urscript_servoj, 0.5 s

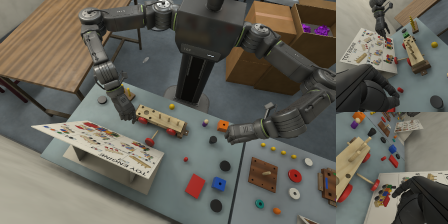R joints 88 64 -86 108 94 -52 -28, 531 -213 147, 22 -8 -97, 40 92 1, 42, tips 13 2 105, 12 77 105, 5 36 63, -9 34 55, -18 33 50. L joints 92 59 -81 99 114 -70 -37, 506 203 207, 0 0 -100, -26 96 0, 0, tips 11 -35 104, 15 -43 105, 5 -36 58, -8 -34 51, -18 -33 46. Torso joints 658. Base. Camera 788 8 801, -45 -9 -89, -30 95 6
servoj([1.5295, 1.1117, -1.5094, 1.8773, 1.6344, -0.9078, -0.4948]) # right
rq_move(122) # right
set_thumb([0.013, 0.002, 0.105]) # right
set_index([0.012, 0.077, 0.105]) # right
set_middle([0.005, 0.036, 0.063]) # right
set_ring([-0.009, 0.034, 0.055]) # right
set_little([-0.018, 0.033, 0.050]) # right
servoj([1.6079, 1.0358, -1.4122, 1.7206, 1.9949, -1.2240, -0.6463]) # left
rq_move(255) # left
set_thumb([0.011, -0.035, 0.104]) # left
set_index([0.015, -0.043, 0.105]) # left
set_middle([0.005, -0.036, 0.058]) # left
set_ring([-0.008, -0.034, 0.051]) # left
set_little([-0.018, -0.033, 0.046]) # left
set_torso([0.658])
set_base([0.000, 0.000, 0.0000])

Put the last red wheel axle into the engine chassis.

servoj([1.4495, 0.8792, -1.5930, 1.8885, 1.2477, -0.7448, -0.3283]) # right
set_ring([-0.009, 0.034, 0.054]) # right
servoj([1.6097, 1.0366, -1.4109, 1.7228, 1.9959, -1.2249, -0.6436]) # left
set_thumb([0.012, -0.040, 0.103]) # left
set_index([0.015, -0.039, 0.103]) # left
set_ring([-0.008, -0.035, 0.052]) # left
